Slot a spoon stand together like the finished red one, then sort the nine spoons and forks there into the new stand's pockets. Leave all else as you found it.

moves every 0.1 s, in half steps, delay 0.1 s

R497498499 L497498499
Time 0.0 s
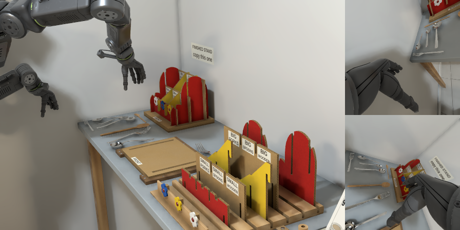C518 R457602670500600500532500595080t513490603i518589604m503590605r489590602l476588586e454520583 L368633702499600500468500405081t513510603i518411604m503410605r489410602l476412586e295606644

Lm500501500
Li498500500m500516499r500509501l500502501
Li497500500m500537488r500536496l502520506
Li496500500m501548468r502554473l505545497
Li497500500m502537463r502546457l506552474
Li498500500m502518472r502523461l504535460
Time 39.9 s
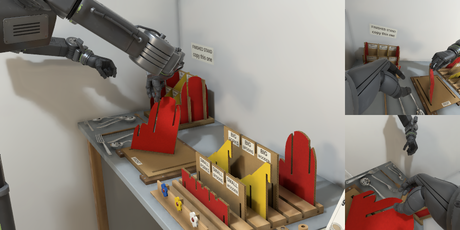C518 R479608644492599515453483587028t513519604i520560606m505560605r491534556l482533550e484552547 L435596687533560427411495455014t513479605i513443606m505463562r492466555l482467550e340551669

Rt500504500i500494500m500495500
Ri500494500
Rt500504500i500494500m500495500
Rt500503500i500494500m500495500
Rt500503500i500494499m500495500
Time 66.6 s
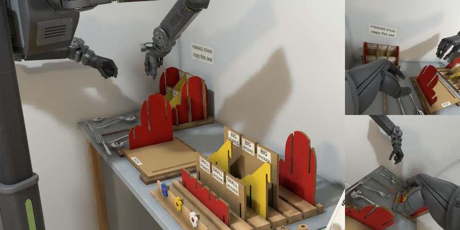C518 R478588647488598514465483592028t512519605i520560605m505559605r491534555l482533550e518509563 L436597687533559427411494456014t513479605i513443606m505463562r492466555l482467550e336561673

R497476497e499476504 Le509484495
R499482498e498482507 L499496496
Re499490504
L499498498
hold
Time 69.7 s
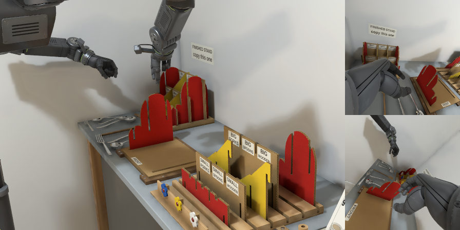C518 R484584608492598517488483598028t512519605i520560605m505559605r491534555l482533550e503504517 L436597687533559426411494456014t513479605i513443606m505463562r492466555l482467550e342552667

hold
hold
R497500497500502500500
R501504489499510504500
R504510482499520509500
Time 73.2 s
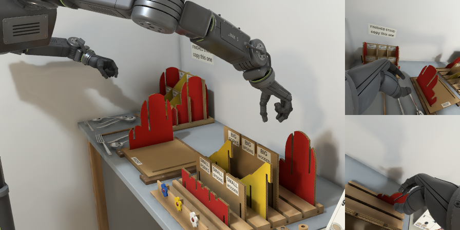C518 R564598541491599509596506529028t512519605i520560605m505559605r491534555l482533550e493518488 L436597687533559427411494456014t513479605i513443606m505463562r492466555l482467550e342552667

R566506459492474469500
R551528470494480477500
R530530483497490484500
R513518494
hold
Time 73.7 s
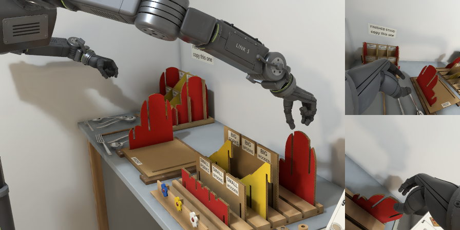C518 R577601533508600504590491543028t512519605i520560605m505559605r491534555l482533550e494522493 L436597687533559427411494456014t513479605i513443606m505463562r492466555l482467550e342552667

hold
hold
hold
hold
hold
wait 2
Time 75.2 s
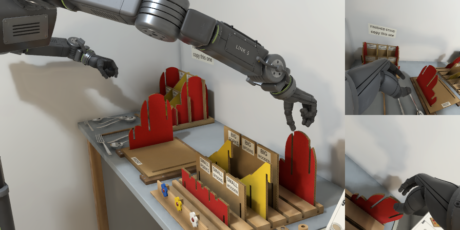C518 R577602533509599504590490543028t512519605i520560605m505559605r491534555l482533550e494523493 L436596687533559427411494456014t513479605i513443606m505463562r492466555l482467550e342552667

R498540501t500503500i500497500m500497500
R498536501500498500500t500505500i500495500m500495500
R500530500t500505500i500495500m500495500
R497520499t500505500i500495500m500494500
Rt500504500i500495500m500494500
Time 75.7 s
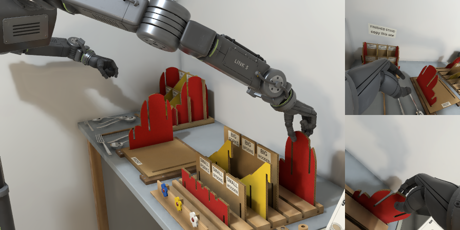C518 R577609534509600504589490544022t512522605i520556605m505556605r491534555l482533550e494529498 L436597687533559427411494456014t513479605i513443606m505463562r492466555l482467550e342552667

Rt500504500i500495500m500494500
Rt500504500i500495500m500494500
R498498501t500505500i500495500m500494500
Rt500505500i500494500m500494500
Rt500505500i500494500m500495500
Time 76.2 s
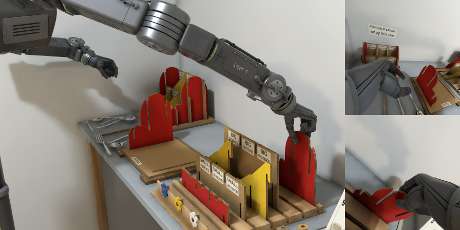C518 R577611534509599504589490544006t513529605i520549606m505547606r491534555l482533550e494530499 L436597687533559427411494456014t513479605i513443606m505463562r492466555l482467550e342552667

Rt500502500i500496500m500498499
Rt501513495i499495497m499494496r500500499l500500499
Rt503525489i497490495m499489493r500500497l501500498
Rt504532483i496487493m498485491
Rt504530484i497486493l501500498
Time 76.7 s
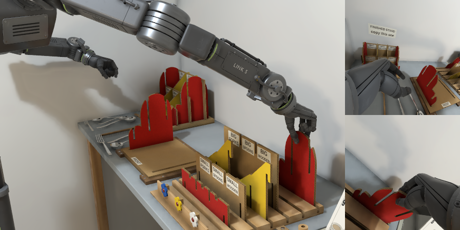C518 R577611534509600504589490544001t513531605i520545605m506544605r491534554l482533549e494530499 L436597687533559427411494456014t513479605i513443606m505463562r492466555l482467550e342552667

Rt504530484i498485493m496484491r500500498l501500498
Rr500500498
Rr500500498l500500498
R497494499
R497476499r500500498l500500498
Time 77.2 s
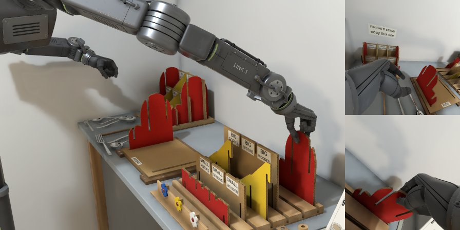C518 R577611534509599504589490544000t513532604i518545605m506544606r492534551l483533546e494530499 L436596687533559427411494456014t513479605i513443606m505463562r492466555l482467550e342552667

R496456506e508458485
R482452535e511448488
R466462568500498500500t504529485r500501498l500501499
R453474600500496500500
R448480617500496500500
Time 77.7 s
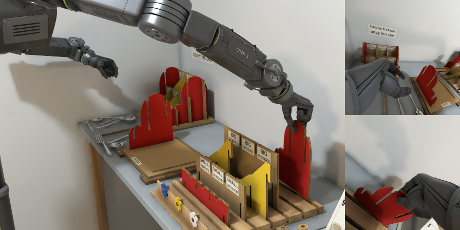C518 R575604539509599504589490545000t513532604i517545605m505544606r492534549l482533544e495523496 L436596686533559427411494456014t513479605i513443606m505463562r492466555l482467550e342552667

R447484623500496500500
R446486622500496500500
R446486622500494500500
R446486622502494499500e515512552
R444488622502492499500t502529485r500501499l500501499
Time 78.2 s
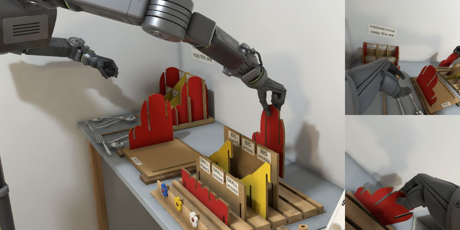C518 R565601563509600504588490547000t513532604i517545605m505544605r492535548l482534544e497525501 L436597687533559427411494456014t513479605i513443606m505463562r492466555l482467550e342552667

R443488618502488499500
R437488608500478500500
R432492593500468500500
R433494571500460500500
R436498553503456501500e506492517
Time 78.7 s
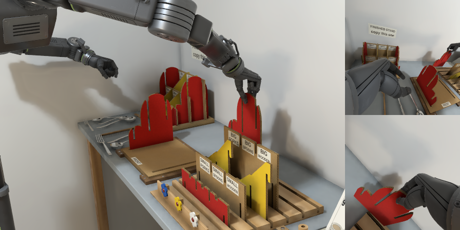C518 R551599591509600505581490558000t513532604i517545605m505544606r492535547l482535543e499527512 L436597687533559426411494456014t513479605i513443606m505463562r492466555l482467550e342552667

R440498541501454502500e507484515
R441498539501454502500e508482516
R442498541500454500500e507486521
R442498541502454499500e508482525
R441498537502454499500
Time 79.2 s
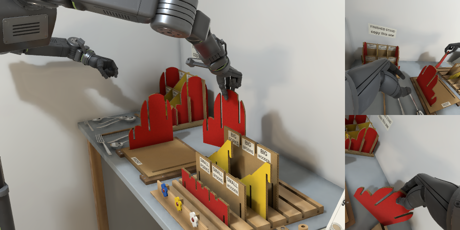C518 R537599602506600508556490582000t513532604i517545605m505544606r492535547l482535543e500524515 L436597687533559427411494456014t513479605i513443606m505463562r492466555l482467550e342552667

R441498532501454502500t501529485r500501500
R440498522501454502500
R442500511500454500500
R444500496500456500500
R444500485500456500500
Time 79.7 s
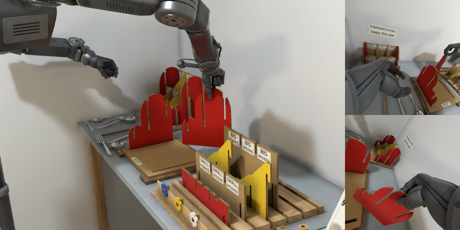C518 R524599609503600510524490597000t512532604i517545605m505544606r492536547l482535543e502518520 L436597687533559426411494456014t513479605i513443606m505463562r492466555l482467550e342552667

R443500475500454500500
R442500471501452502500
R443502469501452502500
R445502468500452500500
R445504468502454499500
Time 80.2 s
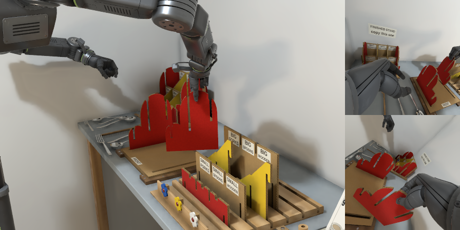C518 R512600604499600510489490599000t512532604i517545605m505544606r492536547l482535543e501522514 L436597687533559426411494456014t513479605i513443606m505463562r492466555l482467550e342552667

R447508467500456500500
R454522471500462500500
R465532476500472500500
R478528484500482500500e497514505
hold
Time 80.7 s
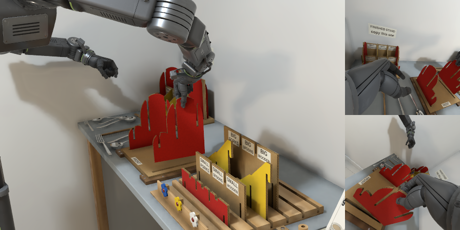C518 R502603598497600509459490591000t512532604i517545605m505544606r492536547l482535543e498527510 L436597687533559426411494456014t513479605i513443606m505463562r492466555l482467550e342552667

hold
hold
Rt500529485m498484490
hold
hold
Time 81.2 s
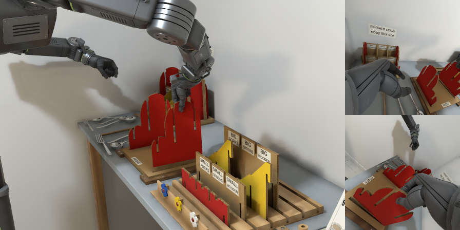C518 R501605597496600509456490589000t512532604i517545605m505544606r492536547l482535543e498528510 L436597687533559427411494456014t513479605i513443606m505463562r492466555l482467550e342552667

hold
hold
R499500496
R501500496
hold
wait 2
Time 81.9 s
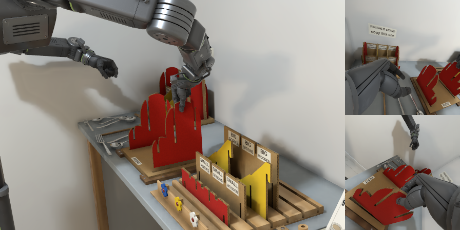C518 R501605597496600509456490589000t512532604i517545605m506544606r492536547l482535543e498528510 L436597687533559427411494456014t513479605i513443606m505463562r492466555l482467550e342552667

R497504497501498502500
R497508497501494502500
R497510497501492502500
R497508497501492502500
hold
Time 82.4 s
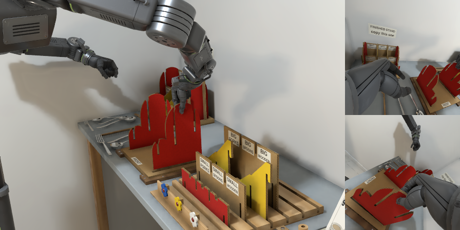C518 R501607596495599509453489588000t512532604i517545605m506544606r492536547l482535543e498529511 L436597687533559427411494456014t513479605i513443606m505463562r492466555l482467550e342552667

hold
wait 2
Ri499486493m498483489
hold
hold
R499502498502500499500
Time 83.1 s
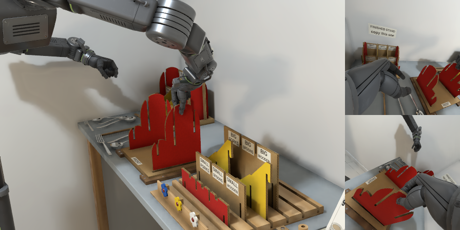C518 R500607596494599509452489587000t512532604i517545605m505544605r492536547l482535543e498530511 L436597687533559427411494456014t513479605i513443606m505463562r492466555l482467550e342552667

R499504496
R499514496i499485493m499484490
R497522497
R497524499i498488495
R499524498500498500500i496498499
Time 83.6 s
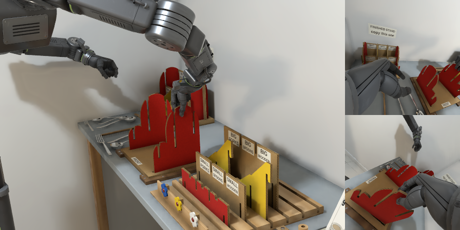C518 R500609596494599510452488587000t511531604i524543605m505544605r492536547l482535543e497531511 L436596687533559427411494456014t513479605i513443606m505463562r492466555l482467550e342552667

R499524496t505531484i493488494m499485491
Ri496485493
hold
R503522495
hold
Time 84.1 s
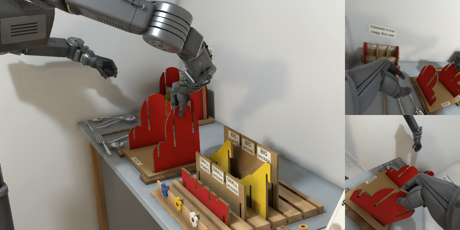C518 R500609597494599511451488586000t511534603i519546605m505546606r492536547l482535543e497532512 L435597687533559426411495456014t513479605i513443606m505463562r492466555l482467550e342552667

hold
hold
hold
R501510496
R501500496
R501500496
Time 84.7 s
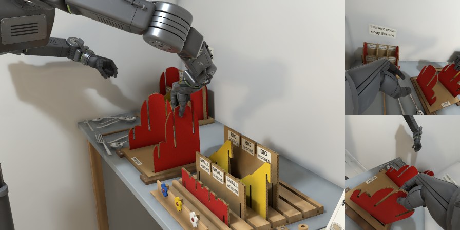C518 R500609596494599511451488586000t511534603i520546606m505546606r492536547l482535543e497532512 L435596687533559427411495456014t513479605i513443606m505463562r492466555l482467550e342552667

hold
R499502496
hold
hold
R499492496
R499482496
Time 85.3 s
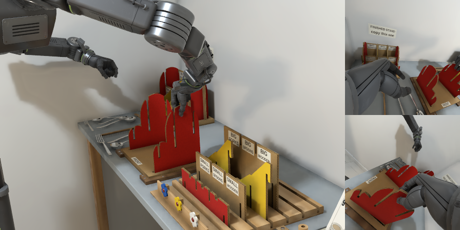C518 R500609596494599510451488586000t512534604i520546606m505546606r492536547l482535543e497532511 L436596687533559427411495456014t513479605i513443606m505463562r492466555l482467550e342552667

R499482498
hold
hold
hold
hold
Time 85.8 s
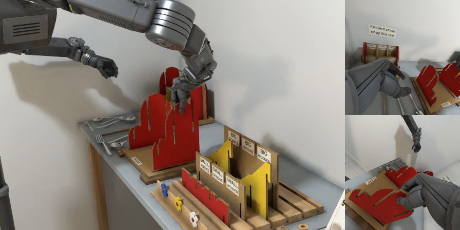C518 R500607596494599510451488586000t512534604i520546606m505546606r492536547l482535543e498531511 L436596687533559427411494456014t513479605i513443606m505463562r492466555l482467550e342552667

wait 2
R499500496502506499500
R499502496504512499500
R499504496506514498500
R499504496506512498500
R499502496504508499500
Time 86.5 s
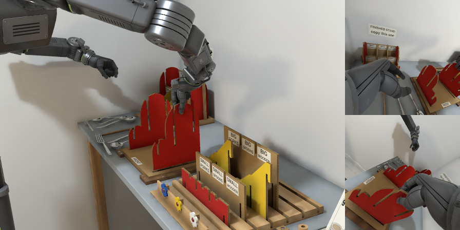C518 R500607596495599512456487589000t512534604i520546606m505546606r492536547l482535543e497531509 L436597687533559426411494456014t513479605i513443606m505463562r492466555l482467550e342552667

hold
hold
hold
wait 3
R497500499502500499500
R497504499
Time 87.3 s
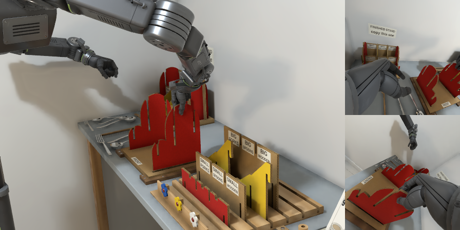C518 R501607596496599514459486590000t512534604i520546606m505546606r492536547l482535543e497531508 L436597687533559427411494456014t513479605i513443606m505463562r492466555l482467550e342552667

R497514499
R497522499
R499524498
R499520498e499508511
hold
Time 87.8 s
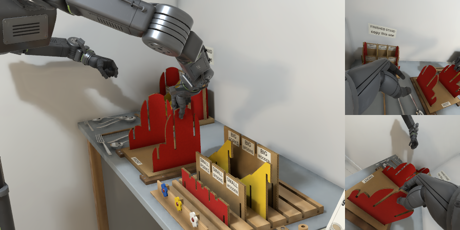C518 R500611596496599514459485590000t511534604i520546606m505546606r492536547l482535543e496533508 L436597687533559427411494456014t513479605i513443606m505463562r492466555l482467550e342552667

hold
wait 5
R499500498t502515494i498492497m500490495
R499498498t501500500i500499500m500499500
Rt500499500i500501500m500501500
Rt500499500i500502500m499502500
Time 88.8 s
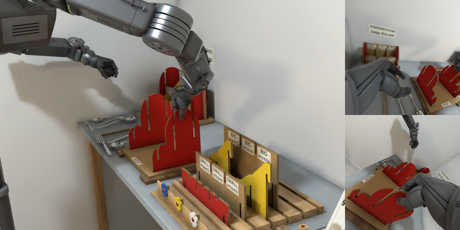C518 R500612596496599515459485590000t512533604i520546606m506546606r492536547l482535543e496533509 L436597687533559426411494456014t513479605i513443606m505463562r492466555l482467550e342552667

Rt500499499i500502499m499502499
Rt500498500i500503500m499503500
Rt500491500i500508500m499509499r500499503l500499503
Rt500487501i500511500m500511500
Rt501490500m501509499r500498506l500498505
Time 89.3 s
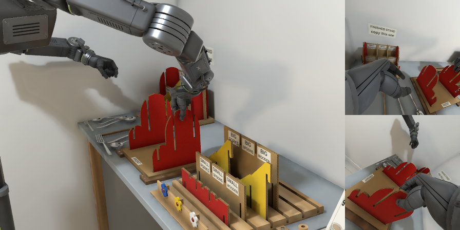C518 R500612596496599514459485590009t512529604i520551606m505551606r492536547l482535543e496533509 L436597687533559427411494456014t513479605i513443606m505463562r492466555l482467550e342552667

Rr500500503l500500503
Rt501499500r499500503
R499482496r500500502l501500501
R498454494r500499503l501499502
R506430485500506500500l501499502
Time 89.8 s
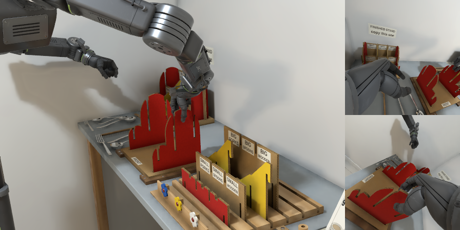C518 R500612596496599514459485590028t513519604i520560605m506560605r492535553l481534548e496533509 L436597687533559427411494456014t513479605i513443606m505463562r492466555l482467550e342552667

R514420474501516502500
R525430462499528504500l500500501
R533448455498536507500
R544466454498540507500e492462456
R552476453497542505500
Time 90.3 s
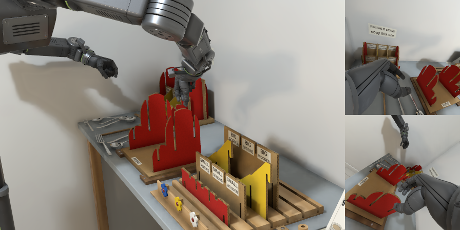C518 R504597590497599514472485595028t513519604i520560605m506560605r492534555l482533550e496523499 L436597687533559426411494456014t513479605i513443606m505463562r492466555l482467550e342552667

R558484453497544503500
R562488454497544503500
R569492454497544503500
R575496454496544501500
R581500454496544499500
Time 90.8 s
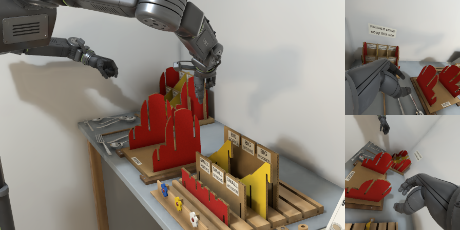C518 R518593580498599513506487599028t513519604i520560605m506560605r492534555l482533550e494517491 L436597687533559426411494456014t513479605i513443606m505463562r492466555l482467550e342552667

R586504454496544499500
R588506455496544499500e507486508
R590508453495544497500e508488512
R591508450495544497500e509490514
R590510447494544496500
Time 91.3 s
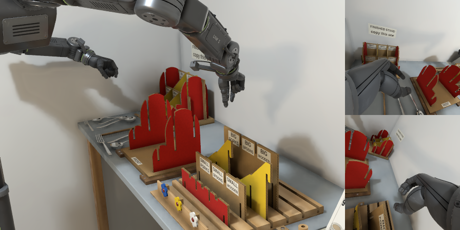C518 R537594570501599510539490592028t513519604i520560605m506560605r492534555l482533550e494514491 L436597687533559427411494456014t513479605i513443606m505463562r492466555l482467550e342552667

R590512442494544496500
R592512440494544496500
R593514437494544494500
R592514435496544493500
R592516433496542493500
